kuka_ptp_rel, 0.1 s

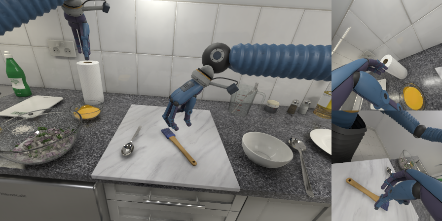R joints -23 113 43 126 131 -58 -45, 529 -296 105, 7 -7 -100, 7 100 -6, 36, tips 14 16 145, 24 67 142, 6 67 142, -9 31 70. L joints 109 16 -67 76 62 -97 54, 863 -28 284, 0 0 -100, -100 0 0, 116, tips 15 27 139, 23 -111 142, 6 -111 142, -10 -112 137. Torso joints 242. Camera 144 -42 400, 79 -38 -47, -41 -91 6

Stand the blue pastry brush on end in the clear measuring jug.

R: PTP_REL {A1 -1.63, A2 0.58, A3 0.02, A4 -0.18, A5 0.83, A6 -0.15, A7 -2.45}
R: GRIP(35.8)
